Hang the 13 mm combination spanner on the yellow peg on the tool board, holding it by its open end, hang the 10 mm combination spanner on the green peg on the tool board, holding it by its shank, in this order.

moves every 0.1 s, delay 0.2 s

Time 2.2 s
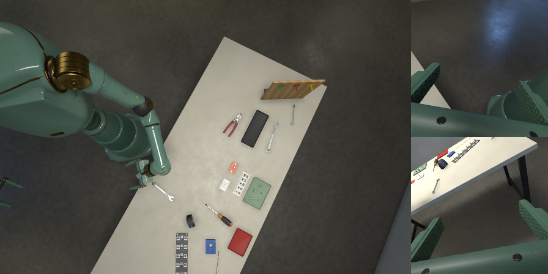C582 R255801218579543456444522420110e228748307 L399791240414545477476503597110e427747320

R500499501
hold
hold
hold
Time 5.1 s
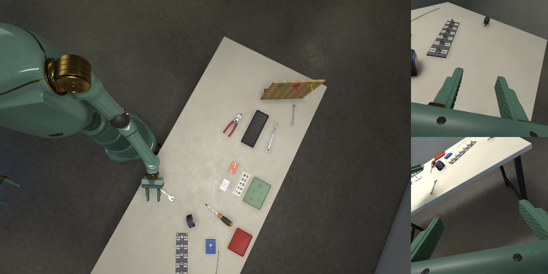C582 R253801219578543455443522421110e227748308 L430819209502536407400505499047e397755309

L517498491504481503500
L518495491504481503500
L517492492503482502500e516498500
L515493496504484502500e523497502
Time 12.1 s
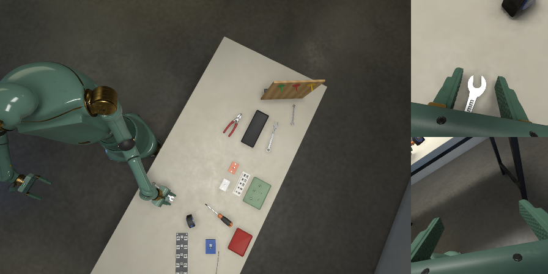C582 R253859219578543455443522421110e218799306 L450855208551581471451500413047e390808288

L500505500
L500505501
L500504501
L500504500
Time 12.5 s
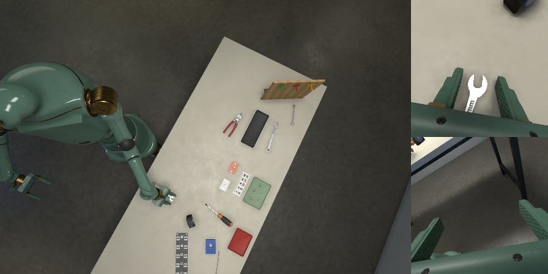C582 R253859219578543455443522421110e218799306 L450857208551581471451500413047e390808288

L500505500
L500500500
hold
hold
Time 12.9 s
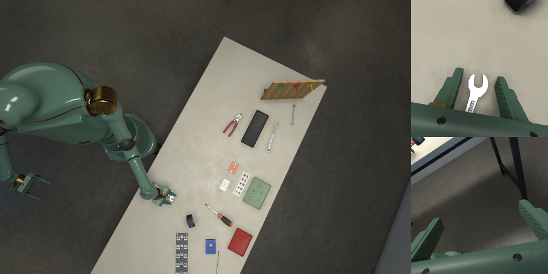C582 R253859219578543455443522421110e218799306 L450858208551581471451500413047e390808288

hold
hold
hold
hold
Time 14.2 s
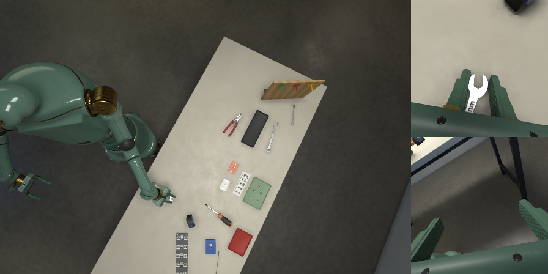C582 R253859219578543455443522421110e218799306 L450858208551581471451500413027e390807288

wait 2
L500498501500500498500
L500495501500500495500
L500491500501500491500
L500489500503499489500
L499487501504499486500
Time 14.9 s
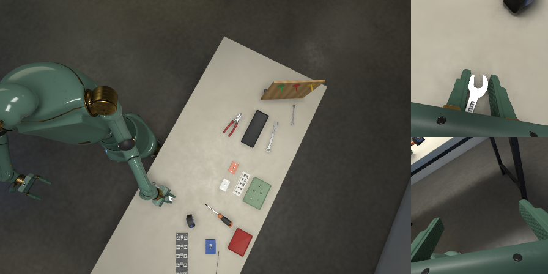C582 R253859219578543455443522421110e218799306 L450857208553580471451502413027e389808289

L499486501505499484500
L498485501505498483500
L498483501506497482500
L498480502507497482500
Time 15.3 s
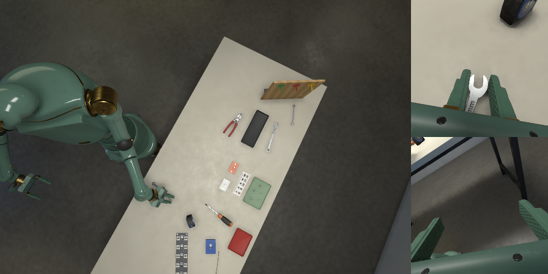C582 R253859219578543455443522421110e218799306 L449852208568569476453516413027e386808289

L499476502507497484500
L504468504507498487500
L509460506506500491500
L511456507506502494500
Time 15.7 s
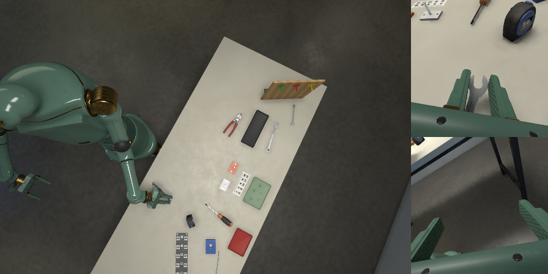C582 R253859219578543455443522421110e218799306 L449842209585551486464536414027e384806286

L511456508505502496500
L512456508505502497500
L513457507505502497500
L513457507505502497500
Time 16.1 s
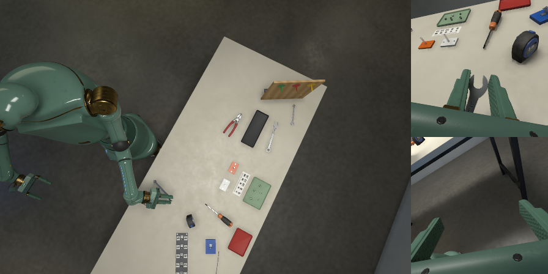C582 R253859219578543455443522421110e218799306 L453824212588545487465546418027e381807287

L513457507505502497500
L512457507505502497500
L513457508504502497500e504494490
L513456507504502498500e505493489
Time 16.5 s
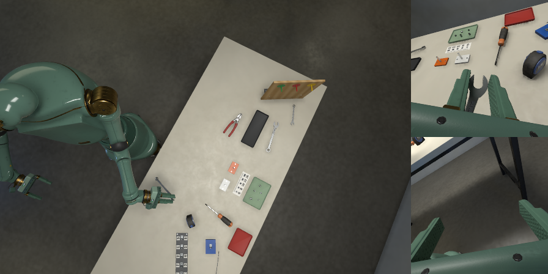C582 R253859219578543455443522421110e218799306 L458809214589543487464552423027e381805285

L513457508505502498500
L513457507505502498500
L512457507504503498500
L513456507504503498500
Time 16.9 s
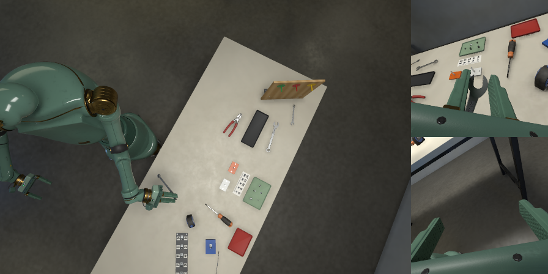C582 R253859219578543455443522421110e218799306 L464789218590541487463559429027e383801278

L513457508504502498500
L512460507504502498500
L510465506504502498500
L508471505503502498500
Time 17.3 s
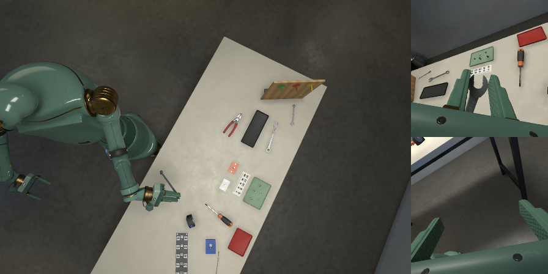C582 R253859219578543455443522421110e218799306 L468773220591540486462564433027e384796273

L506478504502501499500
L504487503
hold
hold
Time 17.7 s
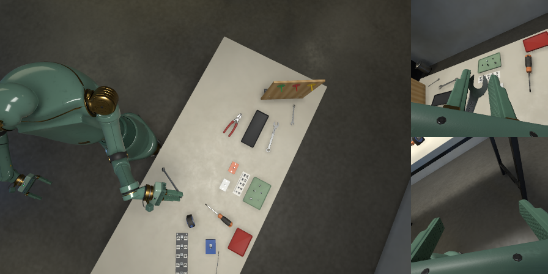C582 R253859219578543455443522421110e218799306 L472760223591538485461567437027e387790267

hold
hold
B498501499
B495503499
B493505498
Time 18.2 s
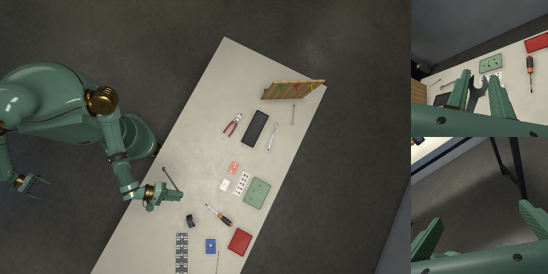C582 R253859219578543455443522421110e218799306 L472760223591538486462568437027e387790267

L501499502500501500500 B490506497
B488508496
B485510496
B483511495
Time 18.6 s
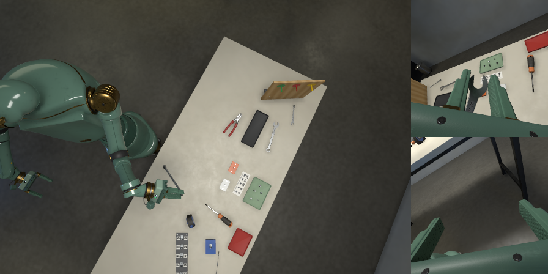C582 R254859223578543454442522422110e219799309 L473760225591538484461568438027e388790269

B481512495
B478514494
B475516493
B474518493
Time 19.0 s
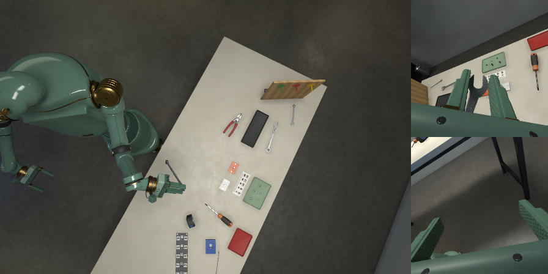C582 R256859233577543453441522423110e223799322 L475759232591538483460568438027e391790279

B472519492
L500500500 B469520491
B467521491
B465523490
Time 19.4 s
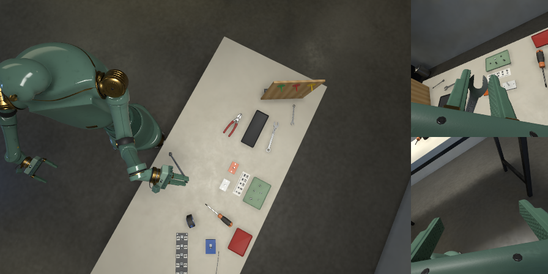C582 R259859246576543452439522424110e227799332 L478760240590538481458568439027e394790287

B463524489
B462526489
B460527489
B458528488
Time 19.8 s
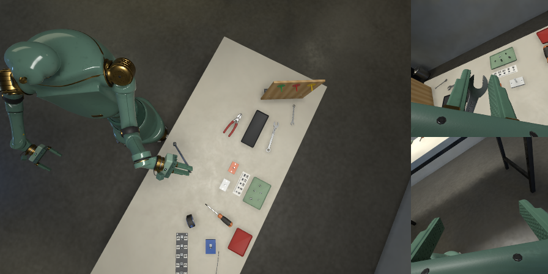C582 R265859267575543449437522426110e236799356 L483759254590538478457568441027e401790304

B456528488
B455530487
B454531487
B452532486
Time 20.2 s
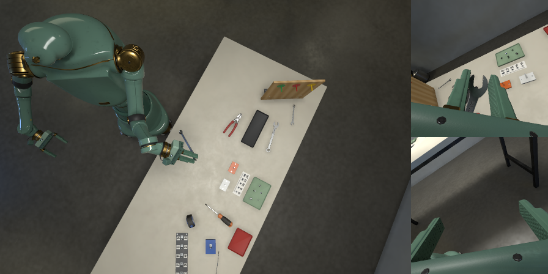C582 R271859289573543446434522428110e246799379 L489759268589538475455568442027e409790322

B451532486
B450533486
B448534486
B448535485
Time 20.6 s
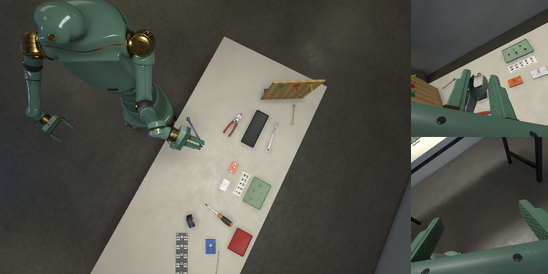C582 R279859310571543444432522430110e255799398 L496759282588538472452568444027e416790336

B448535485
B446536485
B445536485
B445536484
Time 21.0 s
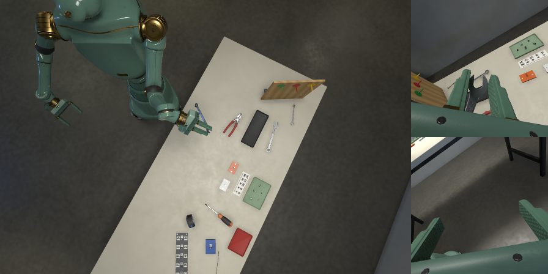C582 R290859339568543441428522434110e272799432 L506760301586538467450568446027e430790361

B446536484
B445537484
B444537484
B445537484
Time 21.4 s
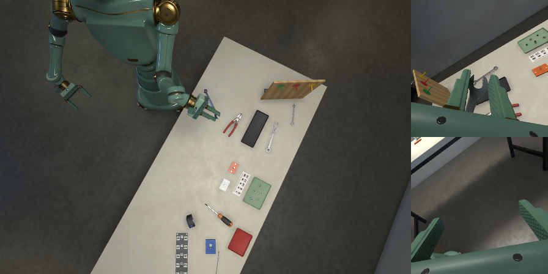C582 R300859363566543438426522437110e284799453 L514759316585538464448568448027e440790376

B445537485
B445537485
B445536484
B446536484
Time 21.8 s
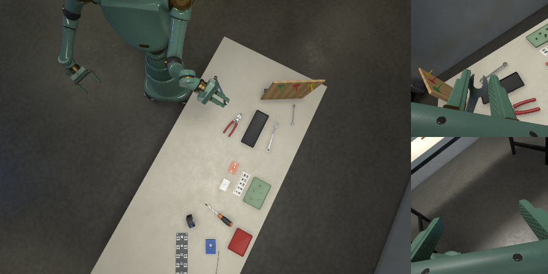C582 R315859393562543435423522441110e306799486 L526759335583538460445568451027e457790401

B446535485
B447535485
B448535485
B449535485
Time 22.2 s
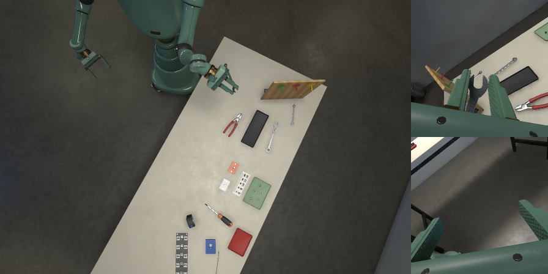C582 R329859418559543432420522444110e324799512 L537759351581538456443568453027e471790420

B450533486
B451532486
B452532487
B453531487
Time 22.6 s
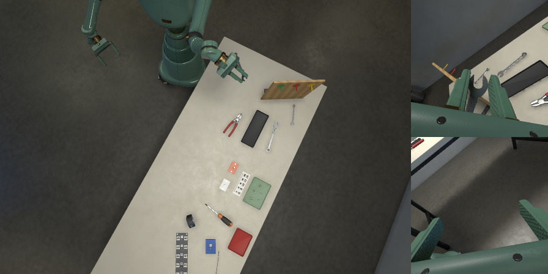C582 R342859438557543430418522447110e338799530 L547760363580538453441568456027e482790433

B454530487
B456529487
B458528488
B460527489
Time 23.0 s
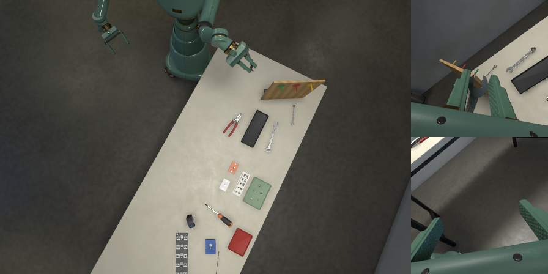C582 R355859459554543428416522450110e355799551 L558760376578538450440568458027e495790448

B461526489
B462524489
B464523490
B467522491
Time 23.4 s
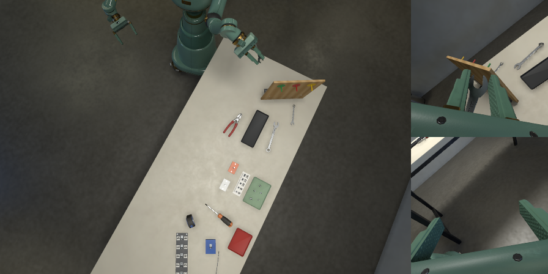C582 R369859478551543426414522454110e375799572 L569760388576538447438568460027e510790464

B469521491
B471519492
B473517493
B476516493
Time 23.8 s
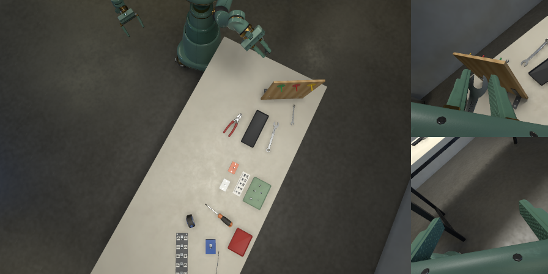C582 R379859490550543424413522456110e385799582 L576760395574538445437568462027e518790472

B478515493
B480513494
B482511495
B485510496
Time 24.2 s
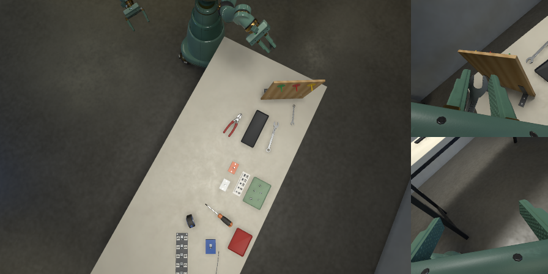C582 R387859500548543423412522457110e395799593 L582759401573538444436568463027e526790479

B487508497
B490507497
B492505498
B495503498
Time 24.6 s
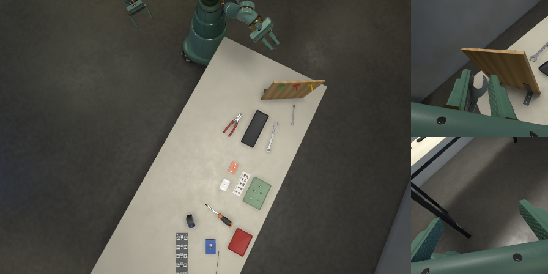C582 R392859507547543423412522458110e403799600 L586759405573538443436568464027e532790485

B497502499
hold
B499502499
B499505498
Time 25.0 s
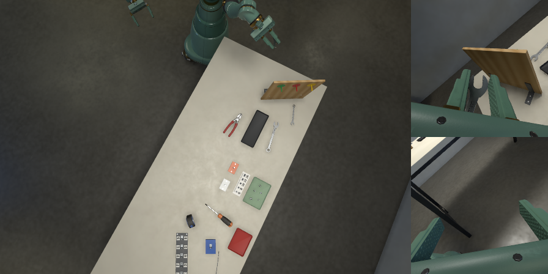C582 R393859508547543423412522459110e404799601 L586759406573538443436568464027e533790486

B498508497
B497510496
B496513495
B495516494
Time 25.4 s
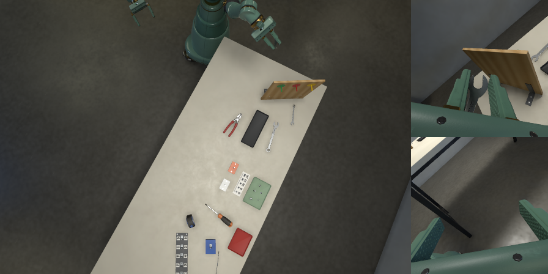C582 R395859509546543422411522459110e406799602 L588759405572538442436568464027e535790485

B494518493
B493520492
B493523491
B492526490
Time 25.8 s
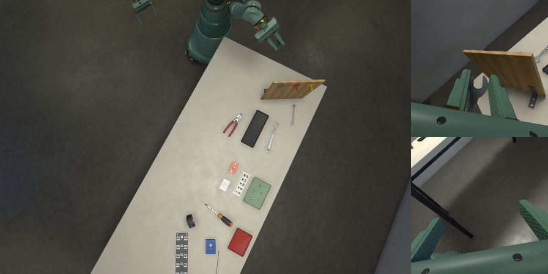C582 R401859511545543422411522461110e413799603 L592759404571538441435568466027e540790485

B491528490
B491530489
B490532488
B489535486
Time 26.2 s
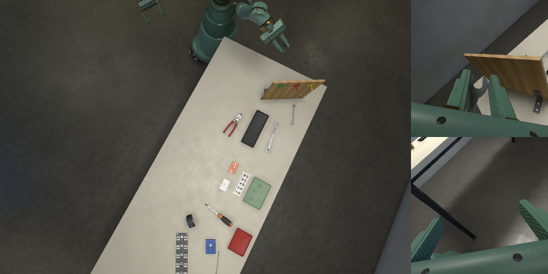C582 R413859514542543420409522464110e429799606 L600759401569538439434568468027e551790483

B488537486
B488539485
B488541484
B487542484
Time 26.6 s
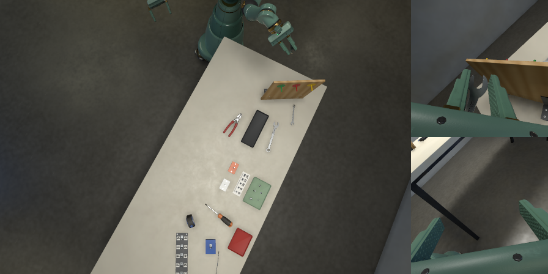C582 R425859517540543419408522467110e442799608 L608759397567538436433568470027e560790482

B486544483
B486546482
B486548482
B485549482
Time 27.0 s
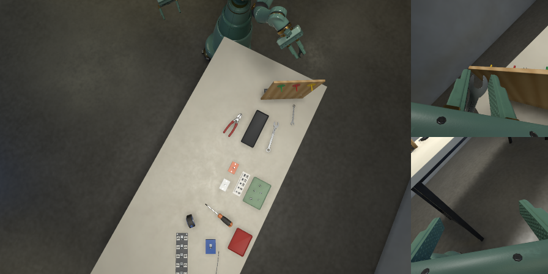C582 R441859520535543417407522472110e462799611 L618759392564538433431568473027e575790479

B485550481
B484552480
B484553479
B484554479
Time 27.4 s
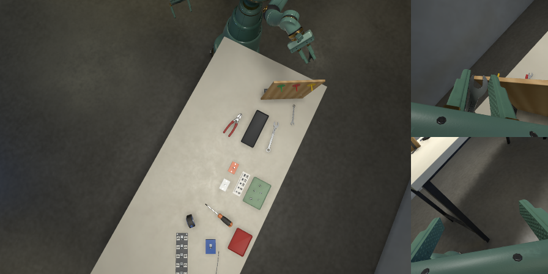C582 R463859523530543415405522477110e493799612 L632759384559538429430568478027e596790473

B483555479
B483555479
B483556479
B483557478
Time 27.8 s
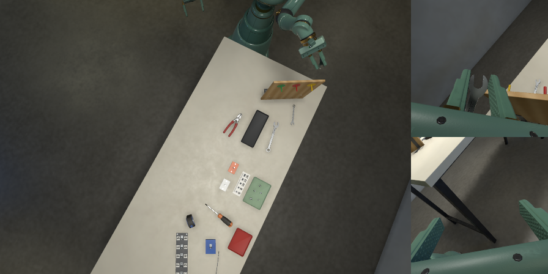C582 R484859525525543413404522483110e519799612 L644760376555538426429568482027e613790467

B483557478
B482557478
B482558478
B483558478
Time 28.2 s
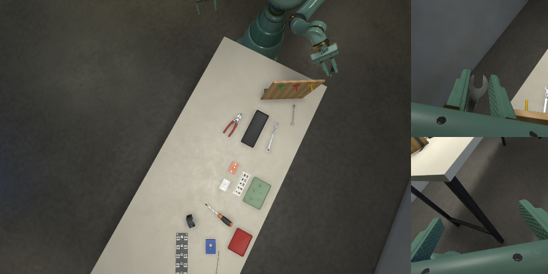C582 R504859526520543412403522489110e540799611 L655759368551538423428568486027e627790461

B483558478
B482558478
B482557478
B483557478
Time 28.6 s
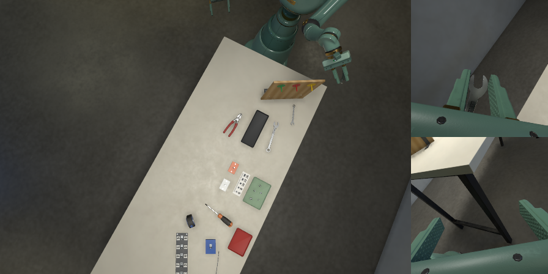C582 R526859525514543411403522495110e568799608 L668760357546538420427568491027e646790453

B483556478
B483555479
B484555479
B484555479
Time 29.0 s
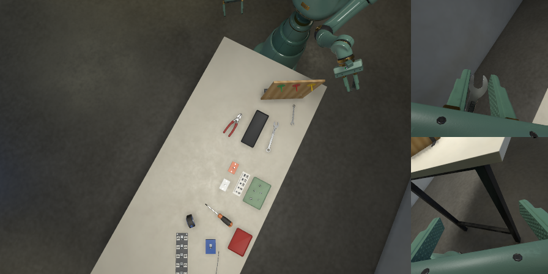C582 R549859523509543410402522501110e596799603 L679760347540538417427568495027e663790443

B484552480
B484551480
B485551480
B485549481
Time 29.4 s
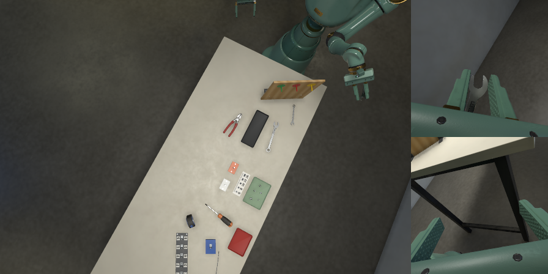C582 R569859519503543410403522507110e621799596 L689760336535538415426568500027e679790433

B485548482
B486546483
B486545483
B487543483
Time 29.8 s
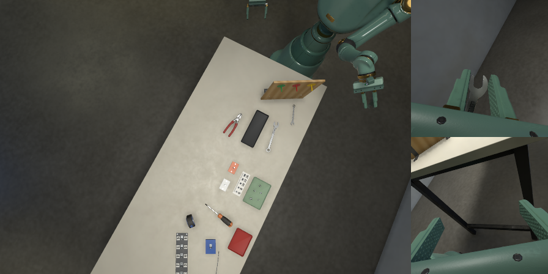C582 R588859515498543410403522512110e645799589 L697760326531538413426568504027e693790423

B487541484
B488539485
B489537486
B489535487
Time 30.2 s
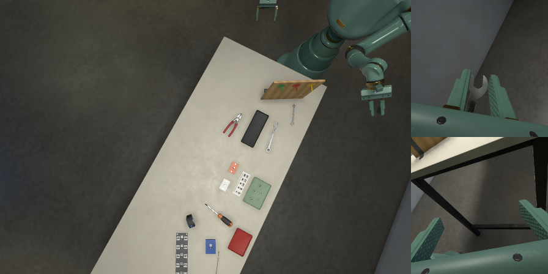C582 R606859510493543410404522517110e669799580 L705760315526538411427568508027e707790411

B490532488
B491530488
B491528489
B491526490
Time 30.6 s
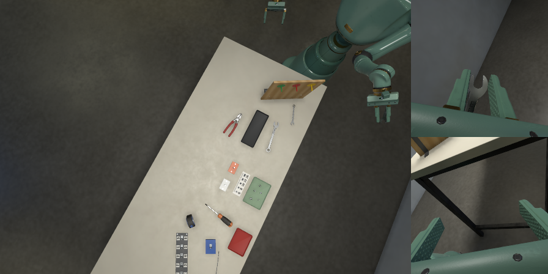C582 R618859506490543410405522521110e684799574 L710759308523538410427568510027e716790404

B493523491
B494521492
B494519493
B495516494
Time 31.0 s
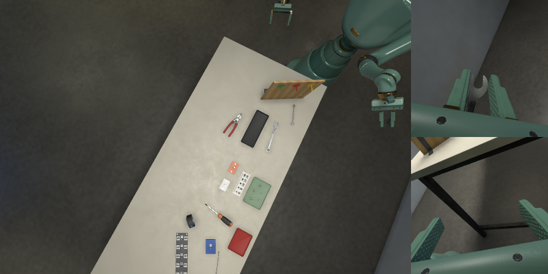C582 R627859503488543410405522523110e694799569 L714759302520538410427568512027e722790398

B496513495
B496511496
B497508497
B498506498
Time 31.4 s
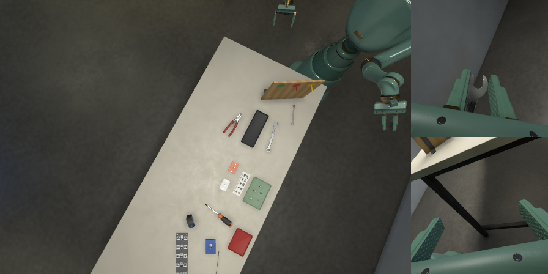C582 R632859501487543411406522525110e699799566 L716760299519538410428568513027e725790395

hold
B500502498
B500504495
B499509490
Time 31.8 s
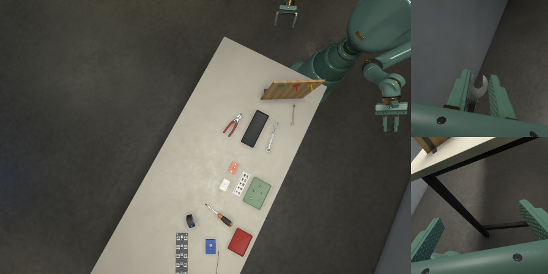C582 R634859501486543411406522525110e702799565 L716759298518538409428568514027e726790393

B498514484
B498518479
B498523474
B498527469
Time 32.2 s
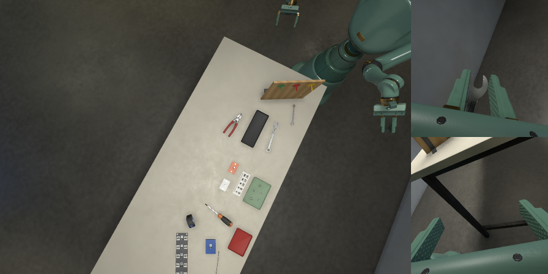C582 R639859502482543411407522529110e710799563 L712759296515538409428568517027e727790390

B498531463
B497535459
B497540455
B497544451
